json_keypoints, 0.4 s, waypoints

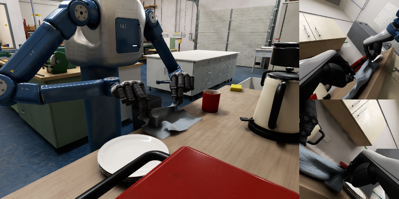R 565 -295 72, 75 -29 -59, 59 -11 80, 0, tips 21 58 177, 36 71 179, 8 71 176, -14 61 79, -31 60 72. L 569 -78 71, 50 -62 -60, -37 47 -80, 0, tips 21 -61 176, 36 -73 179, 9 -71 177, -15 -61 79, -31 -59 72. Camera 989 -747 344, -62 71 -32, 75 66 0
{"right": {"points": [474.1, -260.2, 142.6, 558.7, -293.8, 63.8, 570.5, -296.0, 79.8], "thumb": [20.8, 57.9, 177.1], "index": [36.2, 71.5, 178.6], "middle": [8.3, 70.6, 176.0], "ring": [-14.5, 61.1, 79.2], "little": [-31.3, 59.6, 71.9]}, "left": {"points": [508.8, -3.3, 143.4, 565.4, -73.1, 63.3, 572.9, -82.5, 79.3], "thumb": [21.4, -61.1, 176.2], "index": [36.4, -72.9, 178.9], "middle": [9.4, -70.6, 176.9], "ring": [-14.6, -60.9, 79.4], "little": [-31.2, -59.1, 72.1]}}

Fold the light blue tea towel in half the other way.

{"right": {"points": [449.8, -259.8, 114.8, 537.3, -293.0, 39.2, 548.2, -296.1, 55.7], "thumb": [24.9, 92.5, 162.5], "index": [28.8, 54.7, 171.3], "middle": [7.4, 58.9, 170.3], "ring": [-14.8, 61.5, 78.9], "little": [-30.6, 59.6, 71.9]}, "left": {"points": [487.1, -1.6, 117.9, 543.9, -72.3, 38.7, 551.4, -81.5, 54.8], "thumb": [25.5, -92.5, 162.0], "index": [29.3, -54.5, 170.9], "middle": [7.3, -56.7, 169.5], "ring": [-15.0, -61.3, 79.0], "little": [-30.2, -58.5, 73.0]}}
